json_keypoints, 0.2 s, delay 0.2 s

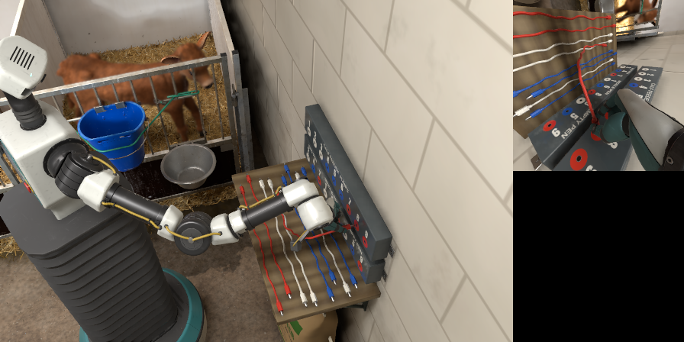R 530 -643 212, 55 -44 -71, 28 90 -33, 1, tips 16 37 125, 15 61 126, 7 45 62, -10 43 55, -22 42 51. Base. Camera -127 -1137 1350, 40 54 -74, 76 -64 -5
{"arm": {"points": [464.0, -590.3, 297.5, 526.6, -652.2, 215.3, 532.6, -633.1, 208.2], "thumb": [15.9, 36.8, 124.5], "index": [15.4, 61.0, 126.0], "middle": [6.6, 45.1, 62.4], "ring": [-10.0, 42.9, 55.4], "little": [-22.0, 42.0, 50.6]}, "base": [0.0, 0.0, 0.000]}

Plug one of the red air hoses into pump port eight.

{"arm": {"points": [471.1, -593.2, 297.7, 533.6, -655.4, 215.7, 539.2, -637.1, 208.6], "thumb": [16.1, 52.7, 118.7], "index": [17.9, 43.6, 120.1], "middle": [6.6, 44.9, 61.7], "ring": [-10.1, 43.1, 55.1], "little": [-21.7, 42.1, 50.6]}}
